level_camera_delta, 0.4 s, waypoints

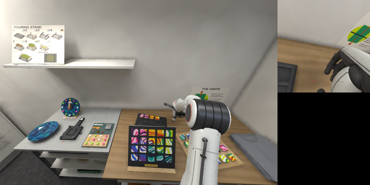R 364 694 676, -4 100 0, 62 3 79, 27, tips 23 33 155, 24 100 157, 9 62 105, -14 57 94, -30 55 84. Base. Camera 792, 0 50 87, 100 0 0

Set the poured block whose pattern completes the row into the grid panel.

R532496475501475499500t500500500i500500500m500500500r500500500l500500499 B500500500
